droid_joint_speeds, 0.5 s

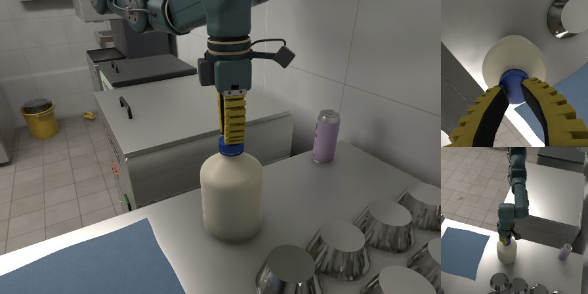R joints -20 19 48 41 0 -106 125, 488 112 200, 1 0 -100, 96 -27 1, 20. Torso joints 453. Base. Camera 903 -94 439, -79 36 -49, 43 90 -3

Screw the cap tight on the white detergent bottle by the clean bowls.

[0.01, -0.06, -0.02, 0.01, 0.03, 0.03, 0.00, 0.80, -0.001, 0.000, 0.000, 0.000]
